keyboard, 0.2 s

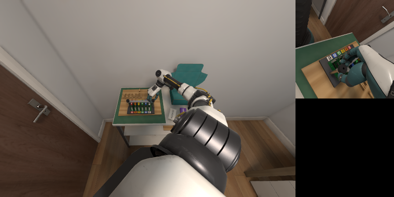R 44 632 523, 0 100 1, -87 0 -50, 26, tips 15 26 124, 24 67 125, 6 67 125, -10 41 65, -22 39 59. Base. Head -47 49. Camera 754, 0 76 65, 100 0 0

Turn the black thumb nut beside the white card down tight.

> a1 w1 k1 q18 x1
